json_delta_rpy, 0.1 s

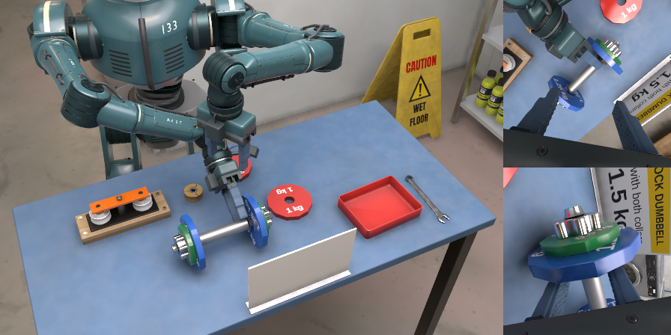R 466 172 76, 80 22 -56, 54 15 83, 46. L 479 149 277, -1 0 -100, 69 72 0, 68. Base. Camera 1321 56 1056, -71 12 -69, 17 99 0

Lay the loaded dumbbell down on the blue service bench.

{"right": {"position": {"x": -7.5, "y": -1.8, "z": 5.1}}}
